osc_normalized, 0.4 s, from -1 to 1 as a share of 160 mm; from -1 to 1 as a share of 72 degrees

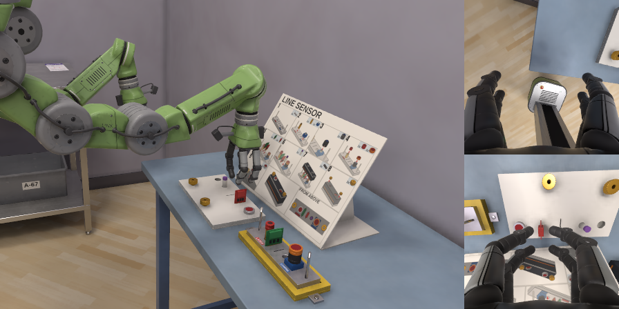R 627 -3 95, -1 0 -100, -11 99 0, 24, tips 19 -20 147, 18 20 147, -18 20 147, -18 -20 147. L 406 339 106, 19 -10 -98, 28 -95 15, 126, tips 18 74 147, 18 -74 147, -18 -74 147, -18 74 147. Base. Camera 231 -1022 598, 31 87 -38, 95 -31 6

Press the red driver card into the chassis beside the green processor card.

[-0.002, -0.003, -0.005, 0.000, 0.000, 0.000, 0.62, 0.000, 0.000, 0.000, 0.000, 0.000, 0.000, 0.000, 0.000, 0.000, 0.000, 0.000, 0.000, 0.000, -0.002, 0.001, 0.000, 0.000, 0.000, -1.00, 0.000, 0.000, 0.000, 0.000, 0.000, 0.000, 0.000, 0.000, 0.000, 0.000, 0.000, 0.000, 0.000, 0.000, 0.000]
